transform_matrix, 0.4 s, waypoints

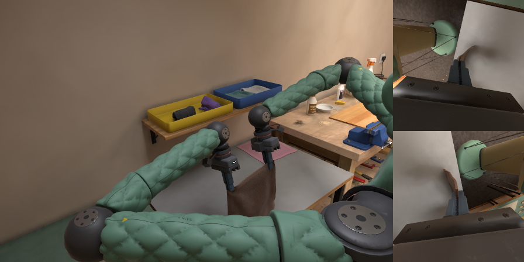R 524 -41 256, -31 0 -95, -95 0 31, 3. L 525 171 254, -30 -1 -95, 95 0 -30, 4. Camera -49 678 856, 75 -50 -43, -57 -82 -6
right matrix: 0.000 -0.951 -0.310 0.524 -1.000 -0.001 0.003 -0.041 -0.003 0.310 -0.951 0.256; gripper: 0.003
left matrix: -0.003 0.952 -0.305 0.525 1.000 0.001 -0.008 0.171 -0.007 -0.305 -0.952 0.254; gripper: 0.004

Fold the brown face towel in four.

right matrix: 0.001 -0.953 -0.303 0.573 -1.000 -0.001 0.000 -0.041 0.000 0.303 -0.953 0.232; gripper: 0.000
left matrix: -0.002 0.953 -0.303 0.573 1.000 0.000 -0.006 0.171 -0.006 -0.303 -0.953 0.231; gripper: 0.000
